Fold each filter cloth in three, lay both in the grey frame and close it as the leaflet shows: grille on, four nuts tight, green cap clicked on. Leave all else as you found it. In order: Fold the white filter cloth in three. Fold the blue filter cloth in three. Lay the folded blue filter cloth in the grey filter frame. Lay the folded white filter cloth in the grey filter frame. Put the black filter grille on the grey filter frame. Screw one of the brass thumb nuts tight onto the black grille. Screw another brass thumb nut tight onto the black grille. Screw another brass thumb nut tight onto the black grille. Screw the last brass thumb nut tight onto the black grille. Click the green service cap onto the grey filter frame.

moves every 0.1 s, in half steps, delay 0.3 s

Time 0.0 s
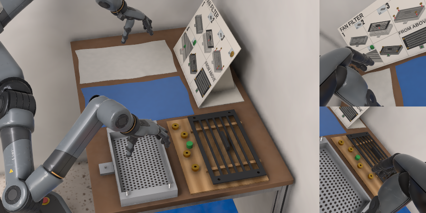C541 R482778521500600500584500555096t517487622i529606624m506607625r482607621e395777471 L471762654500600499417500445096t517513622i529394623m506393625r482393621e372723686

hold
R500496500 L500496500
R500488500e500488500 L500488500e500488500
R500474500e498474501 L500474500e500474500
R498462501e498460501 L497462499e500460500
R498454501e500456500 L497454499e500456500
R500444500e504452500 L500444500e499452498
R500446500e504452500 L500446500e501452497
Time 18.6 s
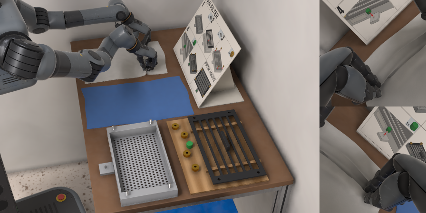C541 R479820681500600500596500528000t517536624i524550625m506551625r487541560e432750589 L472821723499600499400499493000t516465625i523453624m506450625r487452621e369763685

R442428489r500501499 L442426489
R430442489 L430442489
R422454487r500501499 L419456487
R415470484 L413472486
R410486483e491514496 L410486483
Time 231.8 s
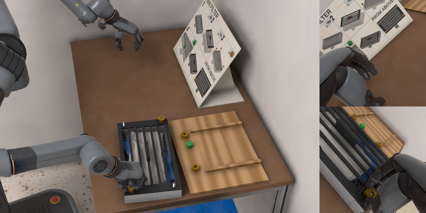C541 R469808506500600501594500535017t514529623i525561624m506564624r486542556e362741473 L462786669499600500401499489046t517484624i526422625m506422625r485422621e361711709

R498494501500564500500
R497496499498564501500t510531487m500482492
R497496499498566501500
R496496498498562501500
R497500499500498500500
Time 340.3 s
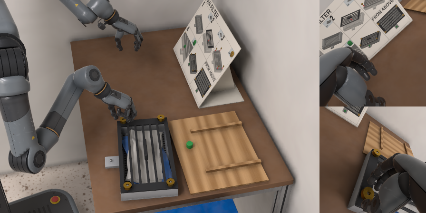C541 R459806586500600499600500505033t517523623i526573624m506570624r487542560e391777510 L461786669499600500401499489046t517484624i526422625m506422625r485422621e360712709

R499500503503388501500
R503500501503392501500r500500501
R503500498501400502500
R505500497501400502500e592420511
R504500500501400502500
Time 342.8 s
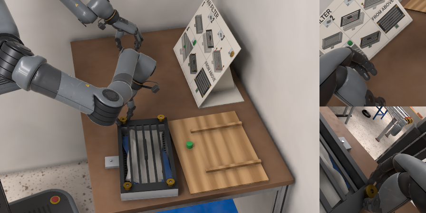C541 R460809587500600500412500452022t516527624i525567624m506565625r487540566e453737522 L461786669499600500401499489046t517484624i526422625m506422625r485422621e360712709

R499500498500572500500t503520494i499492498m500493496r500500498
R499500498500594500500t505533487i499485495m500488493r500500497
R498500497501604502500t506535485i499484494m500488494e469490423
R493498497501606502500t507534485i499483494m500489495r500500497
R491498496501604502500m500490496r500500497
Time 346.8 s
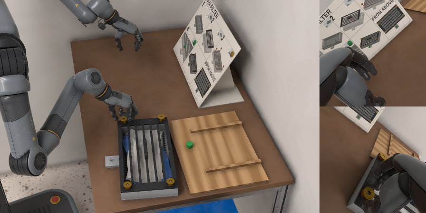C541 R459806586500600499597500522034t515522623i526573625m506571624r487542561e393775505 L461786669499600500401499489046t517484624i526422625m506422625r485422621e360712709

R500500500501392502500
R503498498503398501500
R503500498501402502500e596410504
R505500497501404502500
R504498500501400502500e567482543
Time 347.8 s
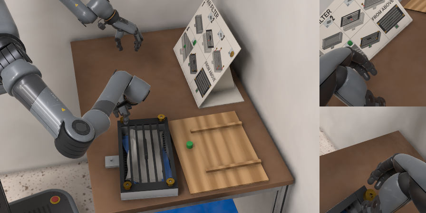C541 R459806586501600500439501579033t517522623i526571625m506571624r487541567e435737490 L461786669499600500401499489046t517484624i526422625m506422625r485422621e360712709

R501500502497386499500
R501504502499384498500e540492583
R503506501498398501500e542466571
R504502500497440499500
hold
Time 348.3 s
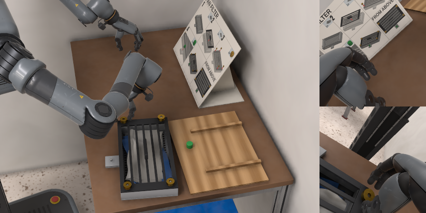C541 R459806587500600501401500486033t517522623i526571625m506571624r487541567e448741513 L461786669499600500401499489046t517484624i526422625m506422625r485422621e360712709

R499500498
hold
R500502500t500503500i500495500m500496500
R501506502t500504500i499494500m500495500
R500510504t500504500i499494500m500495500
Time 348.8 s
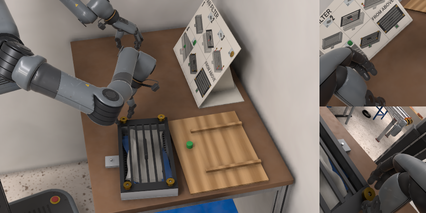C541 R459807587500600500413500451033t517522623i526571625m506571624r487541567e453737522 L461786669499600500401499489046t517484624i526422625m506422625r485422621e360712709

R501510502t500504500i499494500m500495500
R501506502500502500500t500503500i499494500m500495500
R500502500500508500500t500501500i500499499m500495500
R500500500500518500500t500498500m500495500
R500502500500534500500i500500499m500495500
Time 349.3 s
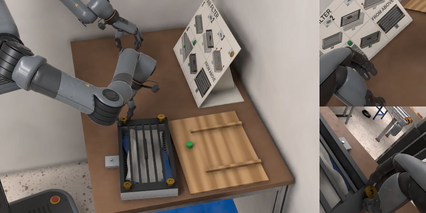C541 R460809587500600500413500451022t517526623i525565625m506564625r487541567e453737523 L461786669499600500401499489046t517484624i526422625m506422625r485422621e360712709

R500500500500554500500t501509499i500494499m500497499e493496469
R500498500500578500500t502522494i499488497m500492495r500500497
R499500498500596500500t504533488i499483494m500486492
R498500497501602502500t504533486i499482493m500485491r500500497
R496498498501604502500t505534486i498482493m500485492r500500497
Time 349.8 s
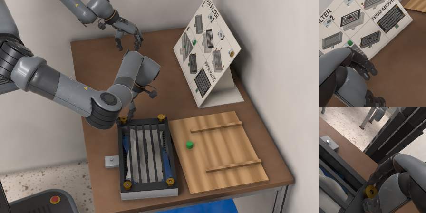C541 R459809587500600500402500482019t516527624i525563625m506560625r487541567e452737519 L461786669499600500401499489046t517484624i526422625m506422625r485422621e360712709

R494498499500606500500m500485493r500500497e457478416
R493498497500606500500t507533487r500500497
R493498497500606500500t508533486r500500497
R493498497500602500500
R489498497503596501500r500501497e441502447
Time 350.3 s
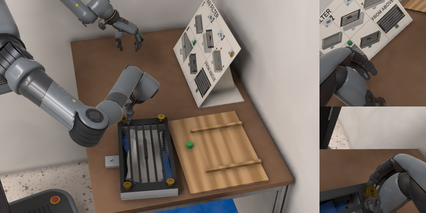C541 R460809587501600499430501571016t514529623i525562624m506559624r487541561e443735499 L462786669499600500401499489046t517484624i526422625m506422625r485422621e360712709

R488498500503594501500e428536455
R488496500503590501500e420562470
R488496503502590499500t509533486r500501499
R490496504500594500500
R493494504500602500500
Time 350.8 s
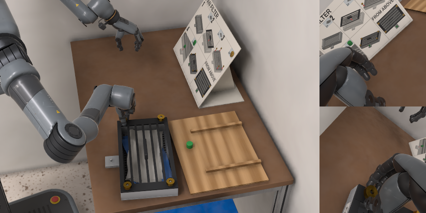C541 R460809587500600499513501599016t514529623i525562624m506560624r487542557e429734484 L462786669499600500401499489046t517484624i526422625m506422625r485422621e360712709

R493494504501606497500
R493494504501606497500
R494494506500606500500
R496494505500606500500e460576610
R497494507499604498500
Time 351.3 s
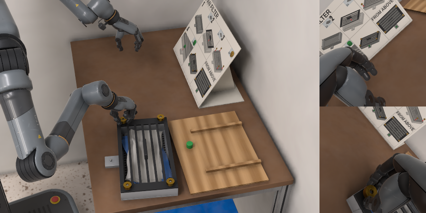C541 R460810586500600500587500550016t516529623i525563625m506559624r486542556e405761488 L462786669499600500401499489046t517484624i526422625m506422625r485422621e360712709

R499494506499606498500
R499494506500598500500e488534621
R500494504498584501500
R503492505500574500500e488512602
R502492503500552500500e478506582
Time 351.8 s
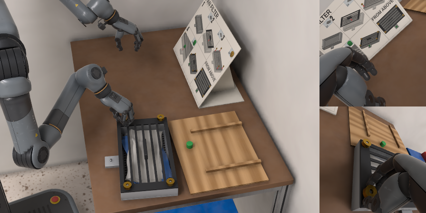C541 R459810586500600501590500455016t517529623i525563625m506558624r486542556e392780517 L461785669499600500401499489046t517484624i526422625m506422625r485422621e360712709

Re487500543
hold
R501494502499500498500t505533486i498480493m500487493
hold
Rt504529489i499482493m500488494
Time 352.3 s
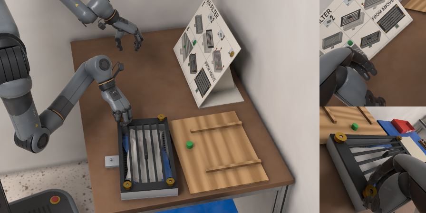C541 R458810586499600500561501421016t517529623i525563625m506558624r486542556e388783538 L461786669499600500401499489046t517484624i526422625m506422625r485422621e360712709

R501492502500496500500t502514496i499492497m500494497
R499490503500488500500t501500500i500500499m500499500
R499486503500470500500t500499500i500501500m500501500
R501484502502448499500t500499500i500501500m500501500
R499486503500422500500t500498500i500501500m500502499
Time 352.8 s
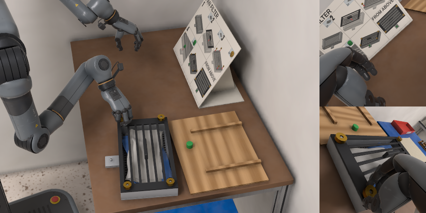C541 R459810586500600500563500422017t517528623i525564625m506559624r486542556e388783538 L461786669499600500401499489046t517484624i526422625m506422625r485422621e360712709

R498488501500400500500t500497500i500503500m500503499e514478383
R498492501500390500500t500494500i501508500m500511499r500499504e521464367
R498496501501386502500t500496500i501505500m500511500r500498506e526448368
R498500501501386502500m500507501r500498507
R498500501503386501500r500499506
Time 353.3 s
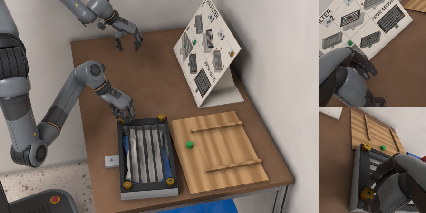C541 R459806586500600499598500478024t517525624i525567625m506563624r486542557e390780519 L461786669499600500401499489046t517484624i526422625m506422625r485422621e360712709

R498500501503386501500m500499500r500500504e573404401
R500500500503386501500
R501500497503392501500r500500501
R503500498501400502500
R505500497501402502500e596410504
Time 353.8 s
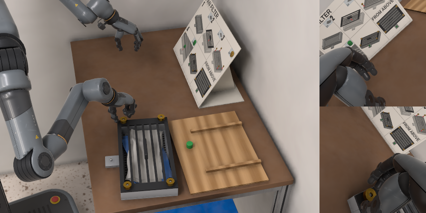C541 R458806587500600499566501575034t517521624i526572625m506572625r487540566e403762489 L461786669499600500401499489046t517484624i526422625m506422625r485422621e360712709

R507500496501402502500
R504500500501402502500
R506498501501396502500
R503498501499390503500
R501498502499386503500
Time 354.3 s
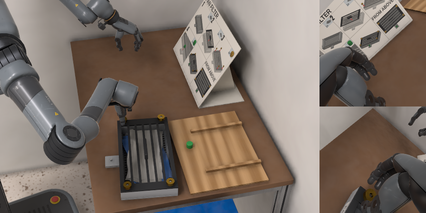C541 R459806587501600499477501597034t517521624i526572625m506571624r487540566e429737485 L461786669499600500401499489046t517484624i526422625m506422625r485422621e360712709

R502498503499386503500
R502498503498386501500
R503500501497384499500
R503504501497384499500e537496586
R501506502497396499500e540470572
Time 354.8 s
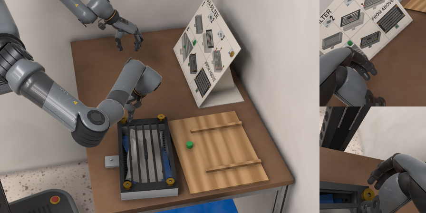C541 R459806587500600501405500530034t517521624i526572625m506571624r487540566e444740504 L462786669499600500401499489046t517484624i526422625m506422625r485422621e360712709

R501504502497438499500
R502500499
R501500497498498501500
hold
hold
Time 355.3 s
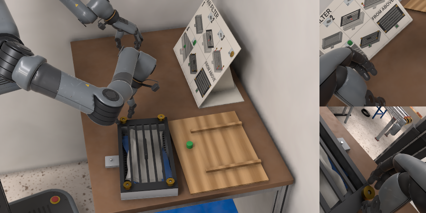C541 R459807588500600501413500451034t517521624i526572625m506571624r487540566e453737522 L461786670499600500401499489046t517484624i526422625m506422625r485422621e360712709

R499504503t499503500i500496500m500497500
R499508503t499505500i499494500m500495500
R500508500i499494500
R499506498t500505500i499494500m500495500
R499504498500506500500t500504500i499494500m500495500e501494497
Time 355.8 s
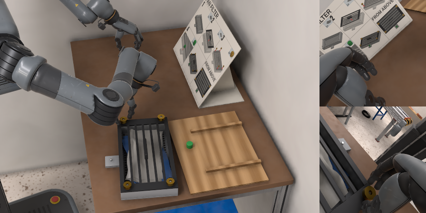C541 R460808587500600500413500451031t517523624i526570625m506570624r487540566e453737523 L461786669499600500401499489046t517484624i526422625m506422625r485422621e360712709

R500502500500516500500t500499500i500499500m500495500
R500500500500532500500m500495500
R500500500500550500500t501502500i500497499m500499500
R499500498500572500500t502515497i499490498m500496498r500500499
R499500498500592500500t503528491i499484495m500490495r500500497
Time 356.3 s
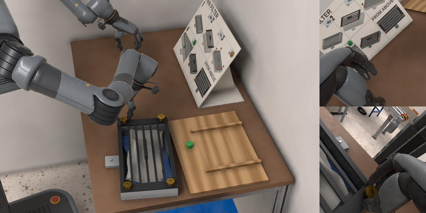C541 R459809587500600500409500459022t516526624i525565625m506563625r487540566e453737522 L461786669499600500401499489046t517484624i526422625m506422625r485422621e360711709

R497500499500602500500t504533487i498481493m500487493
R497500499500604500500t506535485i498480492m500487493r500500497e464486419
R496498500500604500500r500500497
R496498500502606499500r500500497
R494498499502604499500r500500497
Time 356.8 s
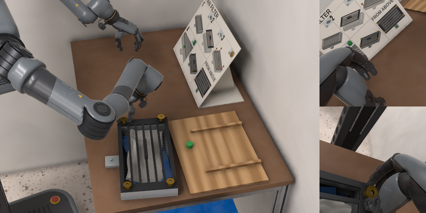C541 R460809587500600499406500535017t514528623i525562625m506560624r487540564e448737508 L462786669499600500401499489046t517484624i526422625m506422625r485422621e360712709

R494500499500602500500
R493498500500598500500r500501497e445496445
R493498500502592499500e435526456
R492496503502590499500
R490496504502590499500t509533486m500486493r500501499e415582484
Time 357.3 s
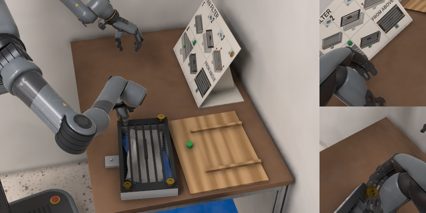C541 R460809587500600499476501597016t513529623i525562625m506561624r487540559e436731489 L462786669499600500401499489046t517484624i526422625m506422625r485422621e360712709

R492496503501592497500e402606505
R494494501501600497500e398616528
R494494501499604498500
R495494503499604498500
R497494502499606498500
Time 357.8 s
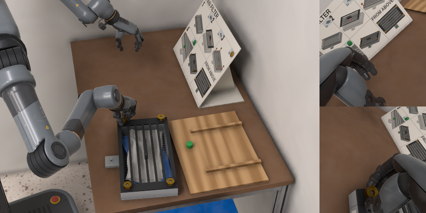C541 R460810586499600500558500581016t514529623i525563625m506561624r487542557e416748482 L462786669499600500401499489046t517484624i526422625m506422625r485422621e360712709

R497494502497606499500e456576607
R498494501498604501500
R498494501497604499500
R498494501497600499500t508533486m500486494r500501499e486540622
R498494501498586501500
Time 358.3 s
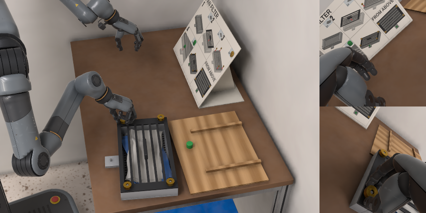C541 R459810586500600501600500497016t515529623i525563625m506561624r487542557e396773503 L462785669499600500401499489046t517484624i526422625m506422625r485422621e360712709

R500494500498578501500
R500494500498558501500e478506589
R498494501498528501500
hold
hold
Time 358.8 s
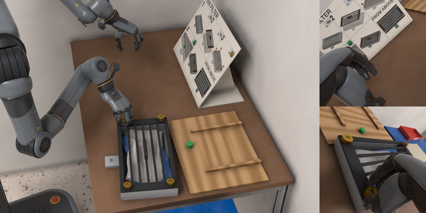C541 R459810586500600501566500425016t517529623i525563625m506560624r486543556e391782532 L461786669499600500401499489046t517484624i526422625m506422625r485422621e360712709

hold
R500492500500494500500t503518495i499489497m500494497
R498490501500482500500t499500500i500499500m500500501
R498486501500462500500t500499500i500501500m500501500
R500482500500440500500t500499499i500501499m500501499
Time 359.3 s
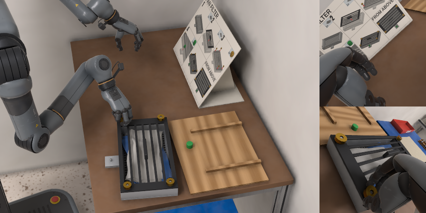C541 R459810586500600500561500421016t517529623i525563625m506560624r486543556e388783538 L462786669499600500401499489046t517484624i526422625m506422625r485422621e360712709

R498484501500416500500t500499499i500501499m500501498
R498490501500398500500t500498500i500502500m500501499e515476380
R498496501500388500500t500493500i501507500m500509500r500499504e522460369
R500498500500386500500t500495501m500508501r500497506
R497500499501388502500t500497500r500498507e539430381
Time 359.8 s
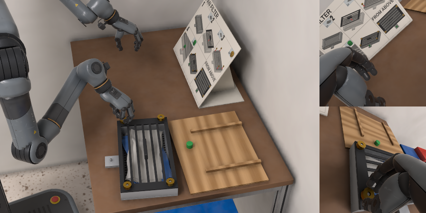C541 R459806587500600500593500464021t517526623i525565625m506563624r486543556e389781524 L461786669499600500401499489046t517484624i526422625m506422625r485422621e360711709

R497502499503386501500i500501500r500499506
R498502501503388501500t500501500m500501500r500500504
R500500500503388501500r500500503
R502500499501394502500
R502500496501398502500
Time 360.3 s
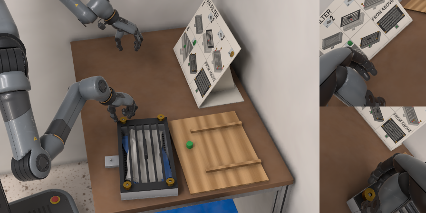C541 R459806587500600499577500564034t517521623i526572625m506571625r487540564e400766492 L461786669499600500401499489046t517484624i526422625m506422625r485422621e360712709

R503502498501402502500e592416509
R505500497501404502500
R504498500501400502500e565490547
R504498500499392503500
R503498501499388503500
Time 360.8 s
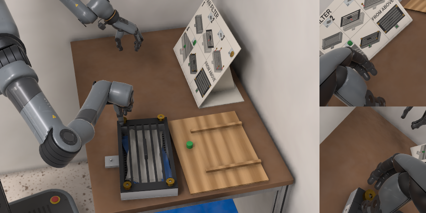C541 R459806587501600499490501600033t517522624i526572625m506571624r487540566e426738483 L461786669499600500401499489046t517484624i526422625m506422625r485422621e360712709

R503498501499388503500
R501500502499386503500
R501500502498384501500
R503502501498386501500
R501506502498386501500e540486583
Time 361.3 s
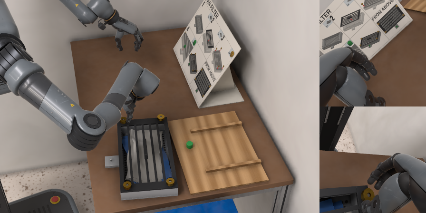C541 R459806587501600501410501544033t517522624i526572625m506571624r487540566e441740500 L462786669499600500401499489046t517484624i526422625m506422625r485422621e360712709

R501506502497408499500e538466566
R503502501497452499500
hold
hold
hold
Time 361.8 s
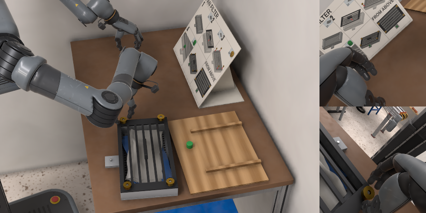C541 R459807588500600501411501454033t517522624i526572625m506571624r487540566e452738521 L461786669499600500401499489046t517484624i526422625m506422625r485422621e360711709

R500506500t500505500i499494500m500495500
R498510501
R497510499t500505500i499494500m500495500
Rt500504500i499494500m500495500
R499502498500506500500t500504500i500496500m500495500
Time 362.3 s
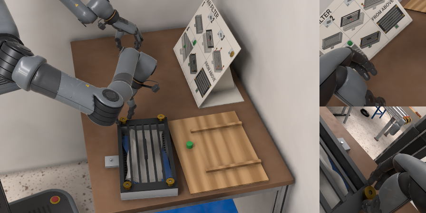C541 R460808587500600500412500453028t517524624i525569625m506569625r487540566e453737522 L461786669499600500401499489046t517484624i526422625m506422625r485422621e360712709

R500500500500514500500t500499500i500499499m500495500
R500502500500530500500m500495500e498496485
R500502500500548500500m500495500
R499500498500570500500t501503500i500499500m500499500
R499500498500584500500t502516496i499493498m500495497r500500499
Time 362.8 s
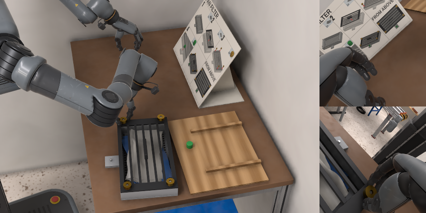C541 R459809587500600500409500459021t517526624i525565625m506562625r487540566e453738522 L461786669499600500401499489046t517484624i526422625m506422625r485422621e360712709

R500500496500592500500t504529490i499487496m500490494r500500497
R498500497500594500500t505537485i499483494m500486492e469488427
R495498496501592502500r500500497
R493498497501594502500t508534486i499482494r500500497
R492498495501592502500m500488494r500500497
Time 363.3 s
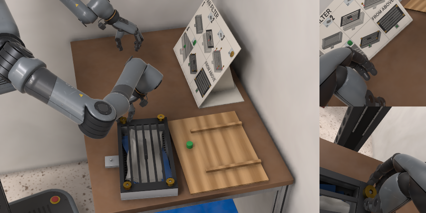C541 R460809588501600500404501529016t514528623i525563624m506558623r487540565e448737509 L462786669499600500401499489046t517484624i526422625m506422625r485422621e360712709

R491498496501590502500r500500497
R489498497500582500500t510533486r500500497
R489498497500570500500
R490498499501566502500t510533486r500501498
R489498502501564502500
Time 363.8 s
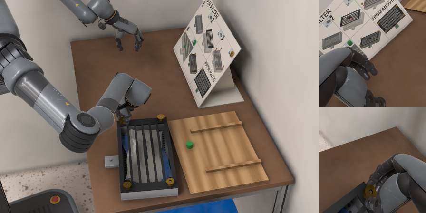C541 R460809587500600499459501591014t513530623i525563625m506557623r487540560e438733491 L462786669499600500401499489046t517484624i526422625m506422625r485422621e360712709

R489496502502564499500
R488496503502566499500i498481493m500489495r500501499
R489496505500564500500
R490496506500564500500
R492496505502566499500
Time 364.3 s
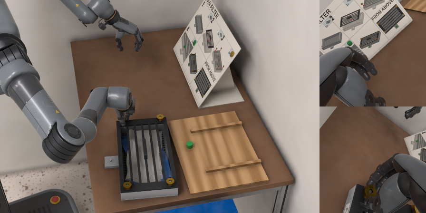C541 R460809586500600499519501598014t514530623i525564625m506557623r487541558e428733483 L462786669499600500401499489046t517484624i526422625m506422625r485422621e360712709

R493494507502566499500
R493494507500566500500t510533486r500501500
R494494509500566500500
R495494508502566499500
R495494508502566499500t513533485i498481492
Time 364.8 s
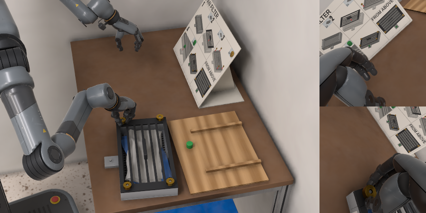C541 R459810586500600500571500570014t513530623i525564625m506557623r487542557e412752483 L462786669499600500401499489046t517484624i526422625m506422625r485422621e360712709

R497494507500566500500
R496494509500564500500e478550568
R496494512500550500500t514531486i498480492m500495497e490536556
R497494511500532500500i498478492m500502502
R499494510500524500500t508528488i498481494m500498499
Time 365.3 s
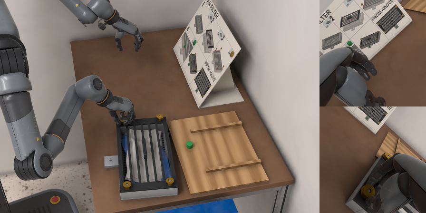C541 R459810585500600500599500517008t513533622i525564624m506550620r486543557e400769496 L462785669499600500401499489046t517484624i526422625m506422625r485422621e360712709

R499494510500524500500t508530487i498479493m500494497
R498500501500492500500
Rt511529488i498478493m500493497
hold
Ri498478492m500493496
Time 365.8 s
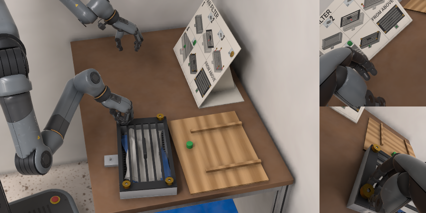C541 R459810585500600500600500491003t509537621i525564625m506549620r486543557e397775506 L461786669499600500401499489046t517484624i526422625m506422625r485422621e360712709

Rt510527488i498477492m500491496
R497500511500494500500t508523490i498481493m500494497r500499500
R497498511500488500500t506508497i499492497m500505501r500498504
R497494511501472502500t504489501i501505499m500514502r500500506
R497490511501450502500t503483502i501509499m500519503r500498508
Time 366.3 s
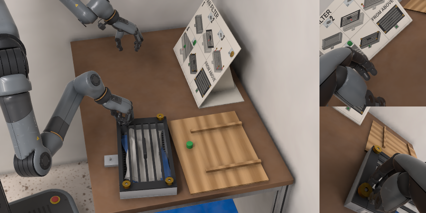C541 R459810584501600500600499499000t512540621i525562625m506549621r486543557e397773502 L461786669499600500401499489046t517484624i526422625m506422625r485422621e360712709

R497486511501438502500t504481502i501509499m500517502r500499506e531452443
R500486504500438500500t505486501m500510501e535444443
R503490501503440501500t502495500i500502500r500500502e536442447
R502496499503442501500t501501500 L501500497
R502500496500454500500t499503500i500499500
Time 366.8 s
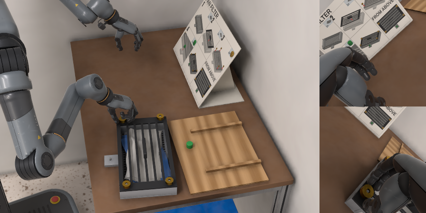C541 R459808586500600499593500536032t516523623i526571624m506569624r487540566e402767494 L461786670499600500401499489046t517484624i526422625m506422625r485422621e360712709

L502500499
L500500500
hold
hold
R497506507t500504500i500496500m500495500
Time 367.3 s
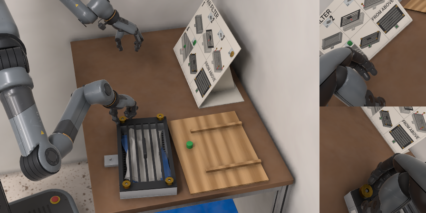C541 R460807586500600500574500567034t517522623i526572624m506572624r487541567e410755485 L462786669499600500401499489046t517484624i526422625m506422625r485422621e360712709

R494512513501498502500 L500500500
R494512513t500504500i500496500m500495500 L499500503
R495508508t500503500i500496500m500495500
R498502504499502498500t500503500i500496500m500495500
R498500501500506500500t500503500i500496500m500500501
